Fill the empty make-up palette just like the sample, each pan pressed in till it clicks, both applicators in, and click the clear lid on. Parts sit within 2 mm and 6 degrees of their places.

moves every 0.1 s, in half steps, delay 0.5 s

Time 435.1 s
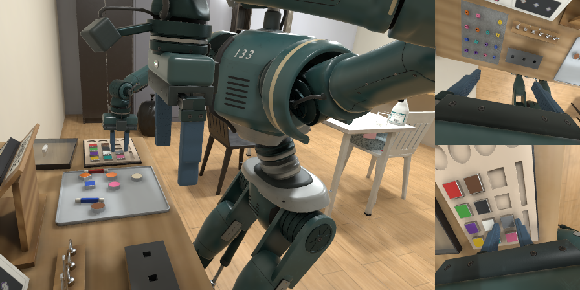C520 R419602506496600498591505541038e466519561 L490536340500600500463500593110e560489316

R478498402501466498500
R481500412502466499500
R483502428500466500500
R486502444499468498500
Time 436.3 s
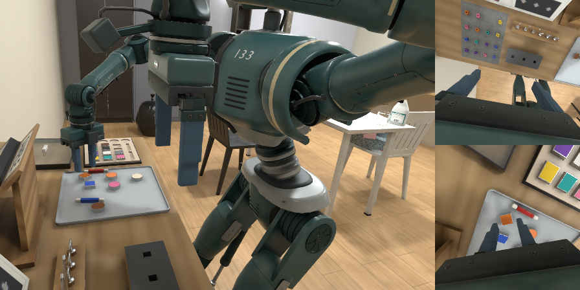C520 R409600461500600500550500586038e432516525 L490536340500600500463500593110e560489316

R500514500
R501526502
R501528502
R500520500
R500512500
R500506500
R500504500
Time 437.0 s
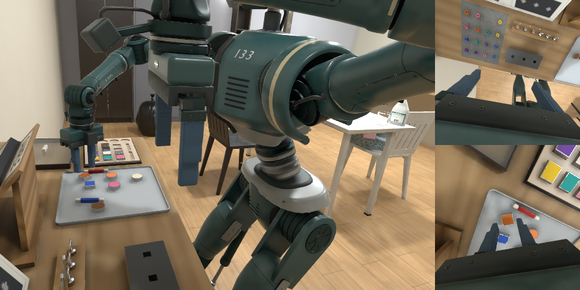C520 R409603460500600500550500586038e432518525 L490536340500600500463500593110e560489316

hold
hold
R500500500500500500479
hold
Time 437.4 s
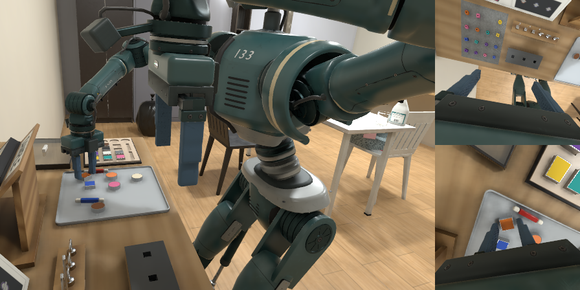C520 R409606461500600500550500586038e432519524 L490536340500600500463500593110e560489316

hold
hold
hold
hold
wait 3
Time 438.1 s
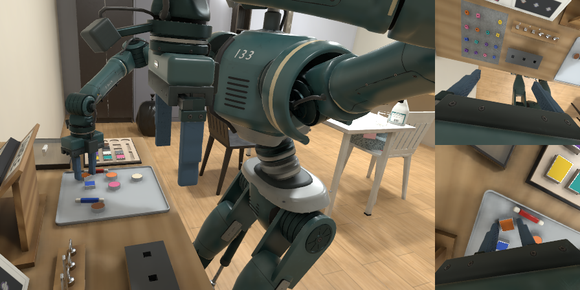C520 R409607461500600500550500586038e432519524 L490536340500600500463500593110e560489316

hold
R500488500
R499474504
R502460522500508500500
R507456546500516500500e524476547 Le500498500
R510470576500524500500e541484569
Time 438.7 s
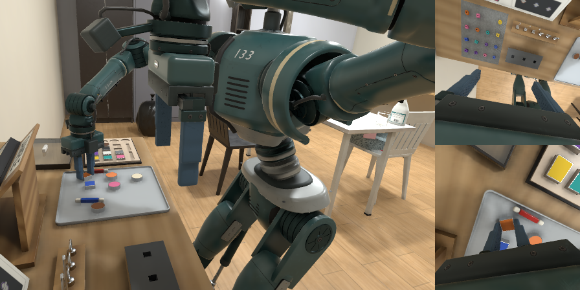C520 R409607461500600500550500586026e432519524 L490536340500600500463500593110e560489316

R511488597500528500500e554496580
R514498606499528498500e563504582
R513500604501528498500
R513502604502528499500
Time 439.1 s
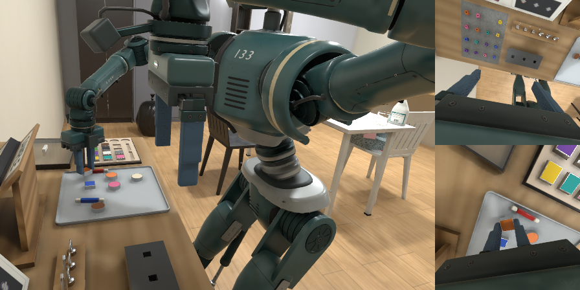C520 R409600464500600500554500584026e435515530 L490536340500600500463500593110e560489316

R513502604502528499500
R512500599500528500500
R510502591500528500500
R509508574502530499500
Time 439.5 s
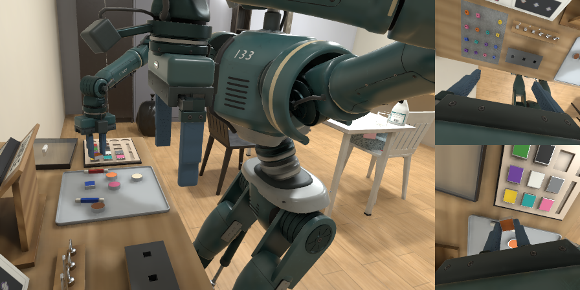C520 R412597485500600499570500571026e448516548 L490535340500600500463500593110e560489316

R508512556502528499500
R504514534500518500500
R500514515500510500500
R501510504
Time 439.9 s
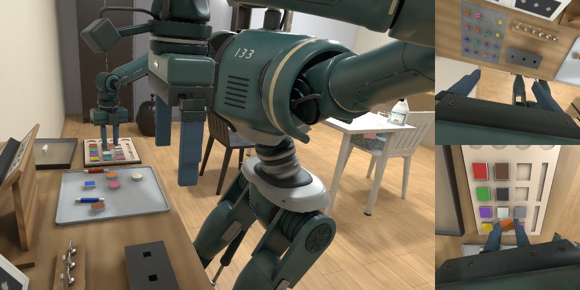C520 R414598507500600499584500555026e464518560 L490536340500600500463500593110e560489316

R501506502
hold
R500500500
hold
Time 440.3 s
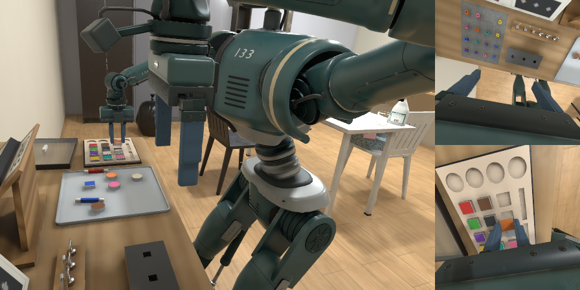C520 R416600518500600499592500540026e469519563 L490536340500600500463500593110e560489316

hold
hold
R501506498
R501512498
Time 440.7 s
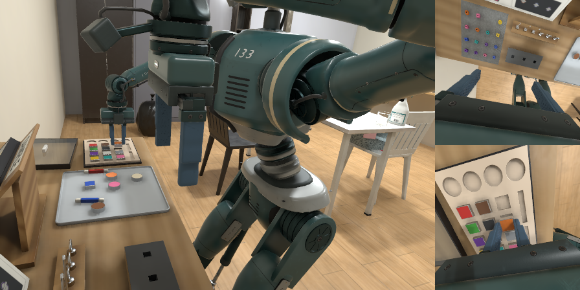C520 R416601518500600500592500539026e469519563 L490536340500600500463500593110e560489316

R501514498
R500512500
R500510500
R500508500
R500512500
R500516500
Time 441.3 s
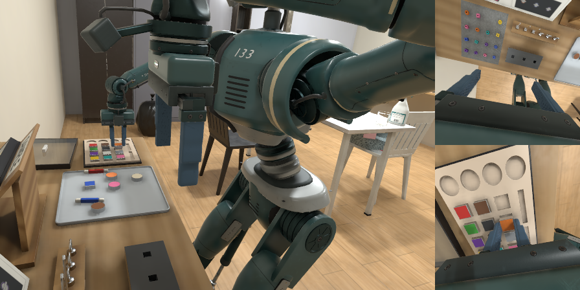C520 R416603518501600500592500539026e469519563 L490536340500600500463500593110e560489316

R500522500
R502528499
R502522499
hold
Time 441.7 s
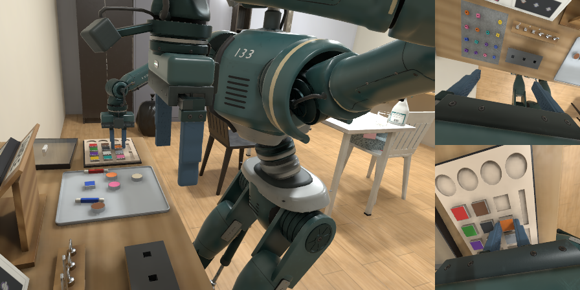C520 R416605518500600500592500539026e468519562 L490536340500600500463500593110e560489316

hold
R502510499
R502502499499500498510
R501500498500500500506
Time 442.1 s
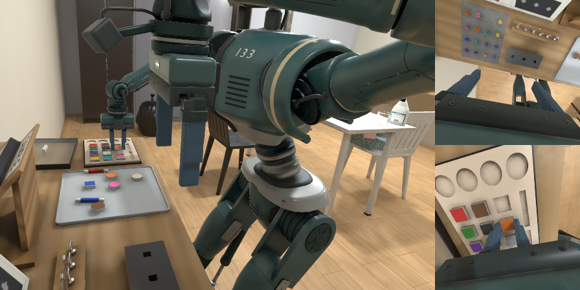C520 R416606518500600500592500539026e467519562 L491536340500600500463500593110e560489316

hold
hold
R500498500
R501488502
R499476496500500500506
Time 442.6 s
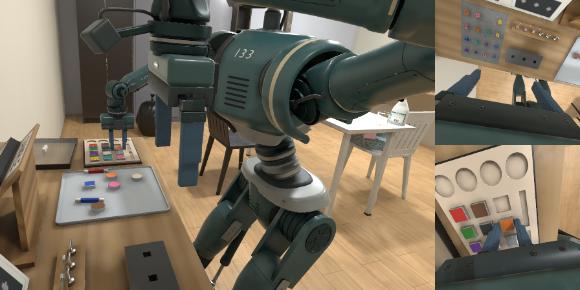C520 R416606518500600501592500539036e467519562 L490536340500600500463500593110e560489316

R500470473
R501472446
R500482421
R501494404499498498500e434488459 Le500502500
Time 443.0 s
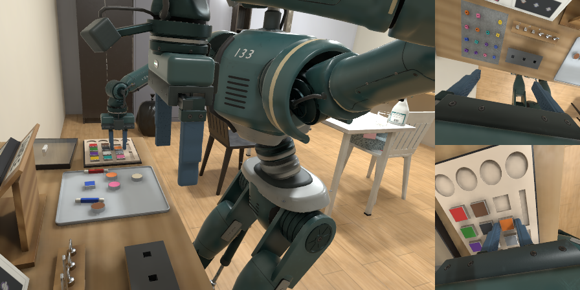C520 R416605518500600500592500539032e468519562 L490536340500600500463500593110e560489316

R504500397
R502498398
R502500398
R502502398
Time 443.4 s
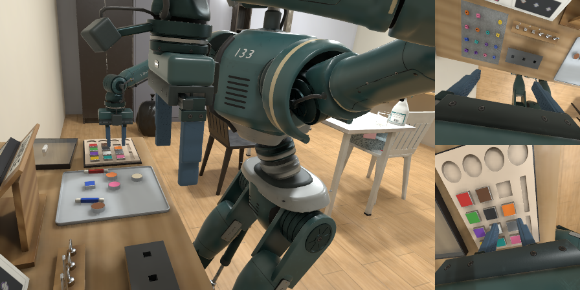C520 R416599507500600500592500539038e463519559 L490536340500600500463500593110e560489316

R501500396e436494423
R502500399e441492417
R500500406e452494420
R501500416
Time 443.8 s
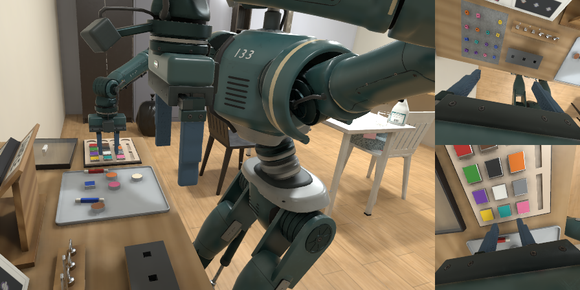C520 R417599484500600500592500539038e447516547 L490536340500600500463500593110e560489316

R501500431500498500500
R501500446
R500504465
R498504480
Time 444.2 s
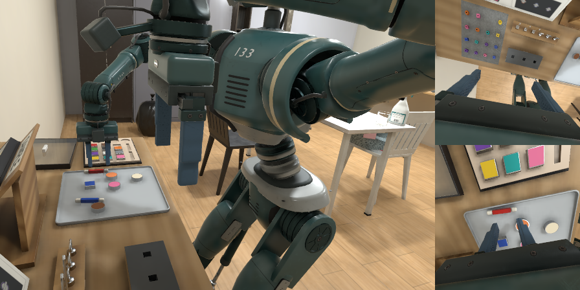C520 R417600462500600500592500539038e434515529 L490536340500600500463500593110e560489316

R499504490
hold
hold
R500500500
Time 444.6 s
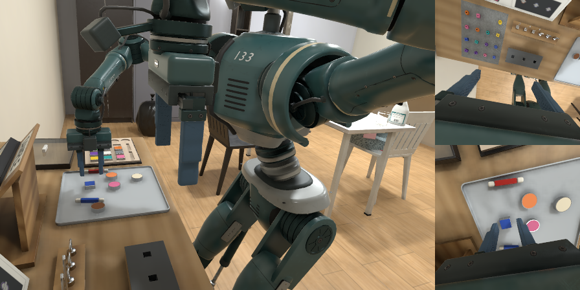C520 R417600450500600500592499540038e429516518 L490536340500600500463500593110e560490316

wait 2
R500514500
R500528500
R500528500
R500520500
R500512500
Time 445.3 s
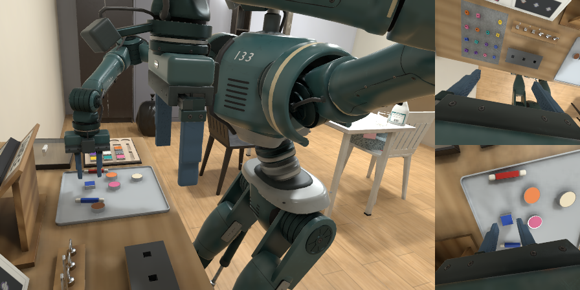C520 R417600449500600500592500540038e429516516 L490536340500600500463500593110e560490316

R500508500
hold
hold
R500500500500500500479
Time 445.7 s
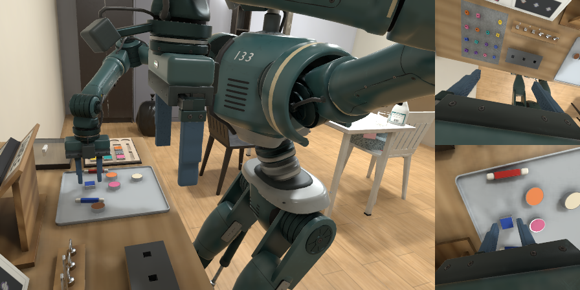C520 R417605449500600500592500540038e428519515 L490536340500600500463500593110e560490316

hold
hold
hold
hold
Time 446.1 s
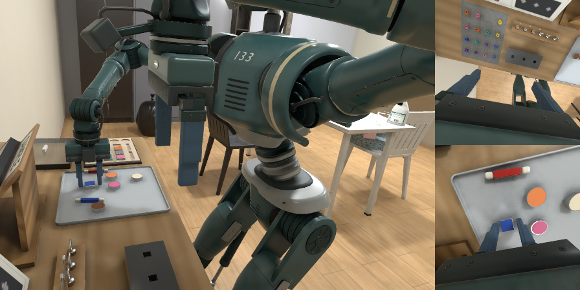C520 R417607449500600500592500540038e428519515 L490536340500600500463500593110e560490316

hold
R500488500
R499474504
R498462521
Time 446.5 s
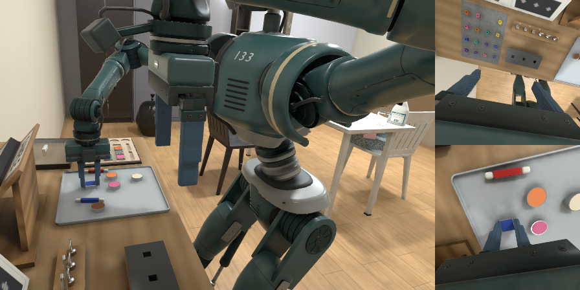C520 R417607449500600500592500540026e428519515 L490536340500600500463500593110e560490316

R498456544
R496468572
R494488595500500500500
R493500604
R494500604e554496578
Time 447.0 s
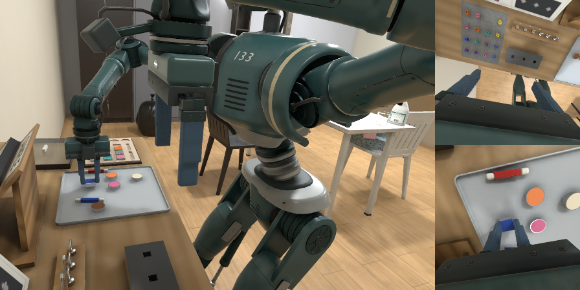C520 R417603449500600500592500540026e429517518 L490536340500600500463500593110e560490316

R494500604e558500573
R493500604e564506569
R493502604500502500500
R493500604
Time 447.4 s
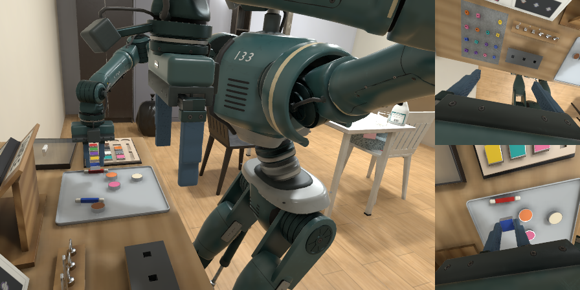C520 R416598467500600500592500540026e438516536 L490536340500600500463500593110e560490316

R495500606
R494500602
R492502596
R494504587
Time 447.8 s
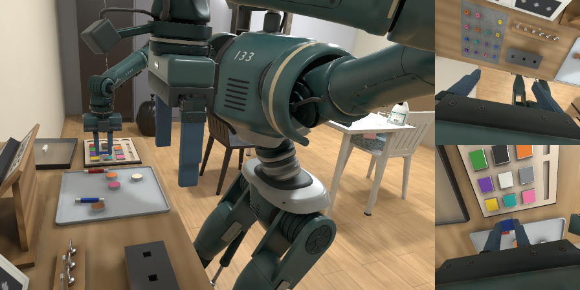C520 R414597490500600499592500540026e452517552 L490536340500600500463500593110e560490316

R496508572
R497512555
R497514532
R498514513
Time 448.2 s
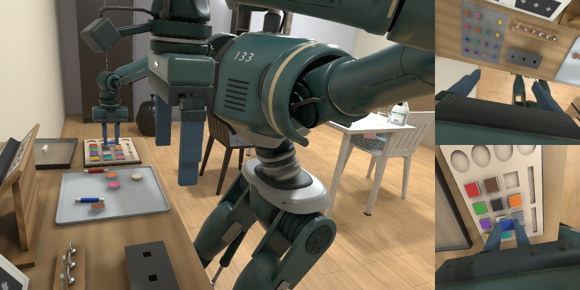C520 R413597512500600499592500539026e467520562 L490536340500600500463500593110e560490316

R499510504
hold
hold
hold
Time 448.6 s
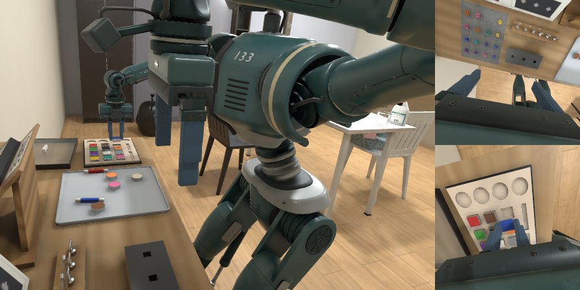C520 R412600527500600499592500539026e472521564 L490536340500600500463500593110e560490316

R500500500500502500500
hold
hold
R500506500
R500512500500502500500
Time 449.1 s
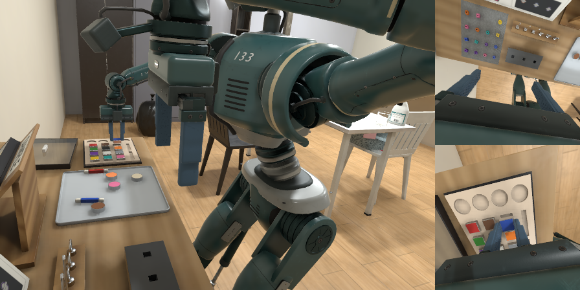C520 R412601528500600500592500539026e472521564 L490536340500600500463500593110e560490316

R500514500
R500512500
R500510500
R500510500
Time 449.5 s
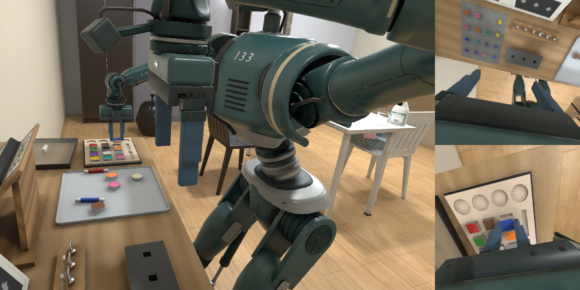C520 R412602528500600500592500539026e472521564 L490536340500600500463500593110e560490316

R502512499
R500514500
R500518500
R500524500
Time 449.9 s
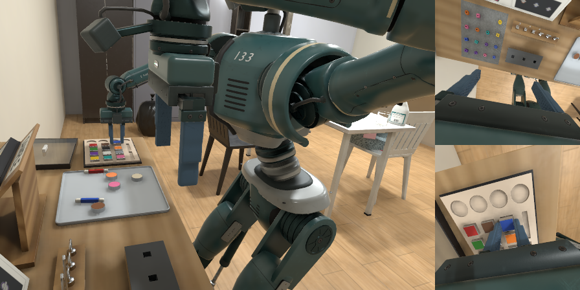C520 R412604528500600500593500538026e471521564 L490536340500600500463500593110e560490316

R502524499
hold
hold
R502512499
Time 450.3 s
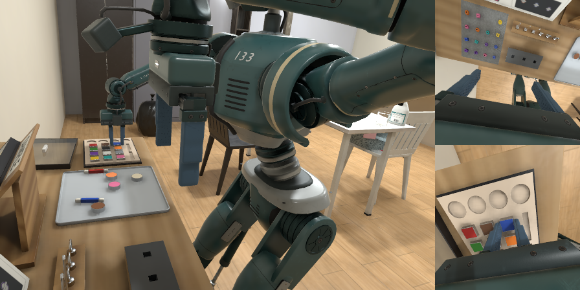C520 R412606528500600500593500538026e470521563 L491536340500600500463500593110e560490316

R502502499500500500510
R502500499500500500506
R500496500
R500486500
R501478496500500500512
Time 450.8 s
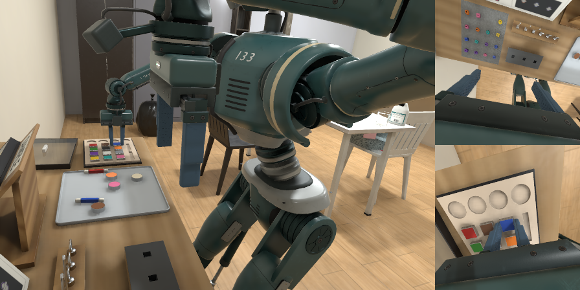C520 R412606528500600500593500538026e470521563 L491536340500600500463500593110e560490316

R507472473
R514470446
R522482423
R525494407
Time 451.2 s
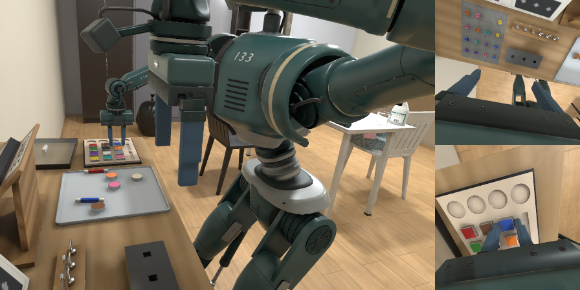C520 R412606528500600500593500538032e471521564 L490536340500600500462500593110e560490316

R528500402
R530500402e443490469
R530500402e437488462
R528500400e435490454
